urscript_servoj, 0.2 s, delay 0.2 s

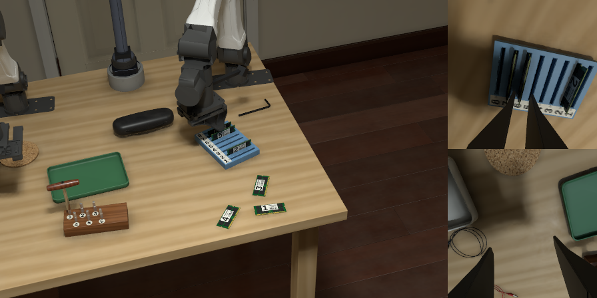R joints 1 29 68 86 90 0, 399 -295 121, -7 0 -100, -1 100 1, 75. L joints 25 9 110 61 90 -41, 319 212 56, 0 0 -100, 91 41 0, 19. Camera 1752 36 1183, -76 10 -64, 16 99 -4
servoj([0.0130, 0.5145, 1.1916, 1.5081, 1.5654, 0.0008]) # right
rq_move(0) # right
servoj([0.4328, 0.1545, 1.9180, 1.0648, 1.5721, -0.7137]) # left
rq_move(192) # left

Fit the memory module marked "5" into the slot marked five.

servoj([0.4329, 0.1557, 1.9291, 1.0505, 1.5721, -0.7137]) # left
rq_move(208) # left
